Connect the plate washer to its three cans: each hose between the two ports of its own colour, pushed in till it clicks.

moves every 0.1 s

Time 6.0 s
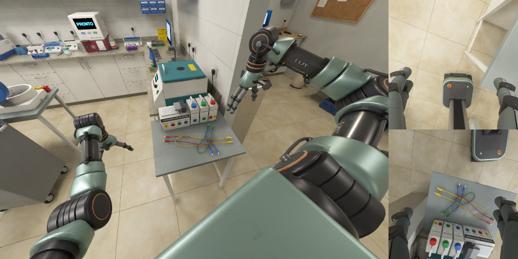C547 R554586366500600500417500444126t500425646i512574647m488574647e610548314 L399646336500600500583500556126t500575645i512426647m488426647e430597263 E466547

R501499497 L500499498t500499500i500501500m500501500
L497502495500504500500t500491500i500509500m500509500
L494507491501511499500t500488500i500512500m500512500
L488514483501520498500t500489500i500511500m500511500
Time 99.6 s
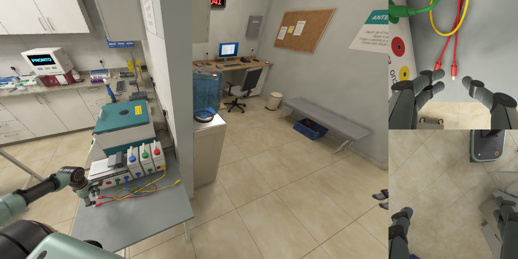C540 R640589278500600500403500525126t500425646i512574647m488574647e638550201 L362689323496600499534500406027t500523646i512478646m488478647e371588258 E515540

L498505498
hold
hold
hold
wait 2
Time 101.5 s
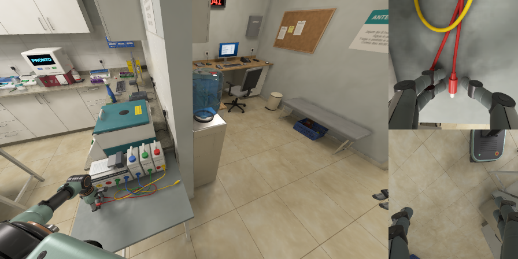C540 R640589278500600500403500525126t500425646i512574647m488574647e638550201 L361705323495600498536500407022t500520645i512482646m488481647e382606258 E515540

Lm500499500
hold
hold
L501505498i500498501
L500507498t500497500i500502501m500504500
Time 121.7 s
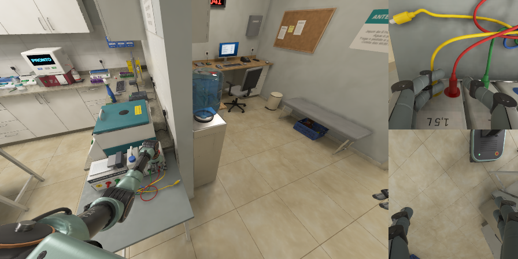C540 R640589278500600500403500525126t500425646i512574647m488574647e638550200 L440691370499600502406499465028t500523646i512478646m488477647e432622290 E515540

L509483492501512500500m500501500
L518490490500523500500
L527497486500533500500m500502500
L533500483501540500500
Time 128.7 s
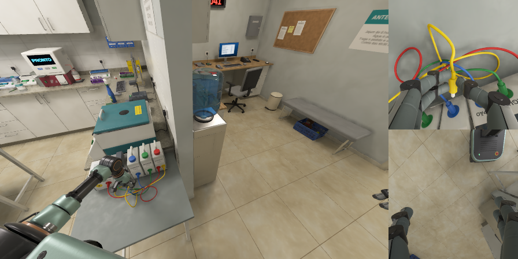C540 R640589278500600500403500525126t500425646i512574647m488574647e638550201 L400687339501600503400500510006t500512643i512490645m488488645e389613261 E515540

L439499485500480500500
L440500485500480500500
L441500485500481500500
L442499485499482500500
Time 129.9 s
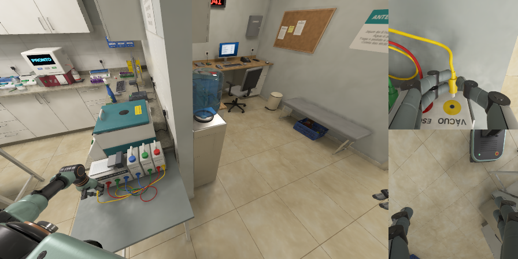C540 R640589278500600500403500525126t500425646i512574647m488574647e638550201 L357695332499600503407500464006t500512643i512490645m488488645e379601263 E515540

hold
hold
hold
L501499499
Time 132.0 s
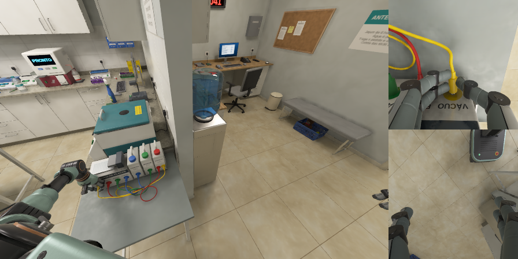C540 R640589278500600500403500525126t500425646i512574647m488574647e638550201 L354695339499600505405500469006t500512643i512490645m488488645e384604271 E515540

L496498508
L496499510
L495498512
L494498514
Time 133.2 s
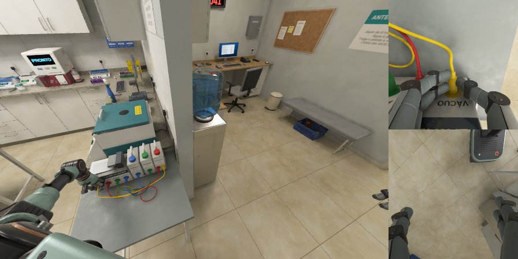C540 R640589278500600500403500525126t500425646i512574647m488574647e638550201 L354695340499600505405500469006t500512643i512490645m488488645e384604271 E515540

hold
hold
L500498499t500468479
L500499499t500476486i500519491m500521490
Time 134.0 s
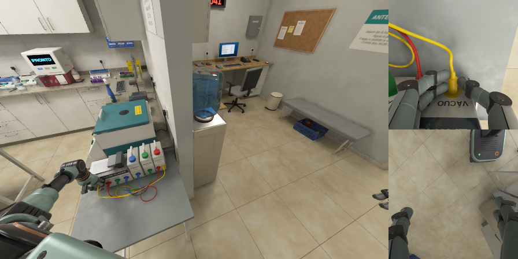C540 R640589278500600500403500525126t500425646i512574647m488574647e638550201 L354695340499600505405500469015t500516644i512485646m488484646e384604270 E515540

L500497499t500508501i500493501m500494501
L500490498t500503501i500497501
L500482495t500503500i500497500m500496500
L502476489
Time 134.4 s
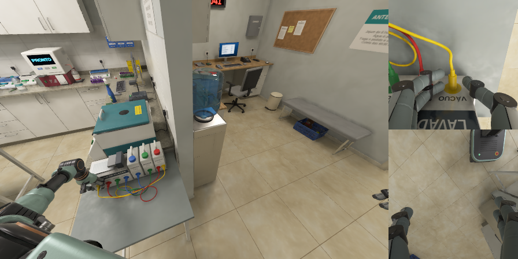C540 R640589278500600500403500525126t500425646i512574647m488574647e638550201 L354691339498600505405500469028t500523646i512478647m488478647e381601268 E515540

L505473482499500499500t500503500i500496500m500496500
L510476473495500494500t500503500i500496500m500496500
L513482466490500490500t500504500i500496500m500496500
L515487460487500487500t500504500i500496500m500496500
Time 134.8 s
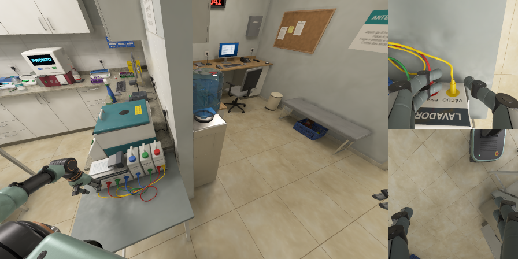C540 R640589278500600500403500525126t500425646i512574647m488574647e638550201 L358682329505600498405504469036t500527646i512474646m488474647e371587262 E515540

L515491459486500486500t500504500i500496500m500496500
L512495464486500486500t500504500i500496500m500496500
L509496471487500486500
L506498483491500491500t500502500i500498500m500498500
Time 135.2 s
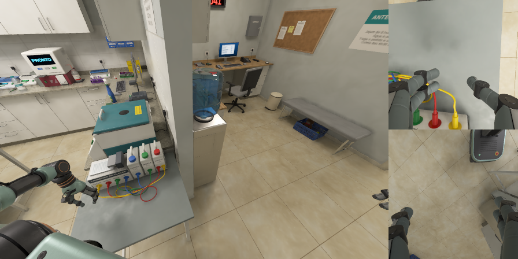C540 R640589278500600500403500525126t500425646i512574647m488574647e638550201 L364680314525595479407517466044t500531646i512470646m488470647e370583261 E515540

hold
hold
hold
hold
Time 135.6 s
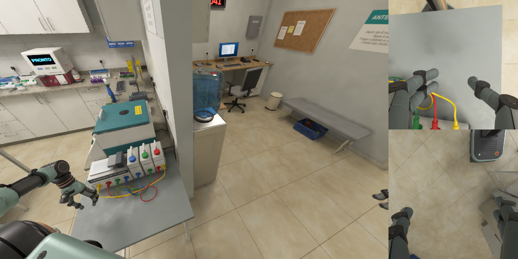C540 R640589278500600500403500525126t500425646i512574647m488574647e638550201 L364680312527593476408518466046t500532646i512469646m488469647e371586261 E515540

hold
hold
hold
hold
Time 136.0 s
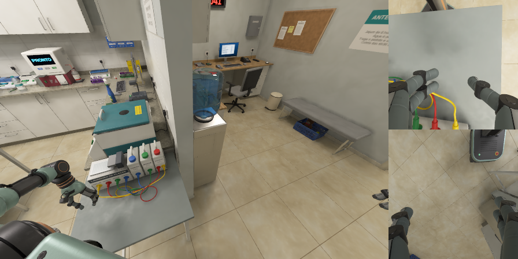C540 R640589278500600500403500525126t500425646i512574647m488574647e638550201 L364680312527593476408518466046t500532646i512469646m488469647e371586261 E515540

hold
hold
hold
hold
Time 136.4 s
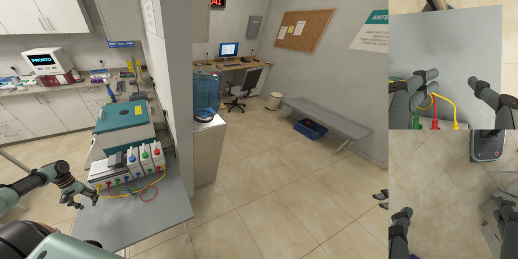C540 R640589278500600500403500525126t500425646i512574647m488574647e638550201 L364680312527593476408518466046t500532646i512469646m488469647e371586261 E515540

done
